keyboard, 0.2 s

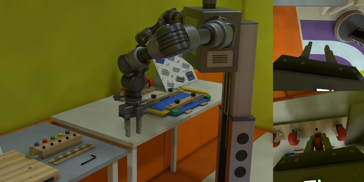R 31 643 2471, 0 100 1, 55 0 84, 28. L -15 585 1441, 0 100 -1, 78 0 62, 43. Base. Camera 727, 0 28 96, 100 0 0

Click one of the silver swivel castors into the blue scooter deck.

R> d39 r17 s6 q17 x10
